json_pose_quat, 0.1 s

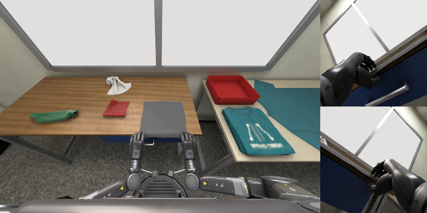R 354 -135 833, 88 3 -48, 48 2 88, 31, tips 15 24 124, 21 70 125, 4 70 125, -13 70 122, -28 71 109. L 355 104 833, 88 -3 -47, -47 2 -88, 32, tips 15 -23 124, 21 -71 125, 4 -70 125, -12 -69 122, -28 -72 109. Base. Head 0 49. Camera 70 0 1445, 66 0 -75, 0 -100 0
{"right": {"position": [0.354, -0.135, 0.833], "rotation": [0.357, 0.598, 0.617, 0.367], "gripper": 0.031, "thumb": [0.015, 0.024, 0.124], "index": [0.021, 0.070, 0.125], "middle": [0.004, 0.070, 0.125], "ring": [-0.013, 0.070, 0.122], "little": [-0.028, 0.071, 0.109]}, "left": {"position": [0.355, 0.104, 0.833], "rotation": [0.356, -0.595, 0.618, -0.370], "gripper": 0.032, "thumb": [0.015, -0.023, 0.124], "index": [0.021, -0.071, 0.125], "middle": [0.004, -0.070, 0.125], "ring": [-0.012, -0.069, 0.122], "little": [-0.028, -0.072, 0.109]}, "base": [0.000, 0.000, 0.000], "head": [-0.001, 0.849]}

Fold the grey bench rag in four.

{"right": {"position": [0.356, -0.134, 0.841], "rotation": [0.357, 0.598, 0.616, 0.368], "gripper": 0.023, "thumb": [0.015, 0.027, 0.124], "index": [0.021, 0.065, 0.125], "middle": [0.004, 0.064, 0.125], "ring": [-0.013, 0.065, 0.122], "little": [-0.028, 0.066, 0.109]}, "left": {"position": [0.357, 0.105, 0.842], "rotation": [0.356, -0.596, 0.618, -0.370], "gripper": 0.026, "thumb": [0.015, -0.025, 0.124], "index": [0.021, -0.067, 0.125], "middle": [0.004, -0.065, 0.125], "ring": [-0.012, -0.063, 0.122], "little": [-0.028, -0.067, 0.109]}}
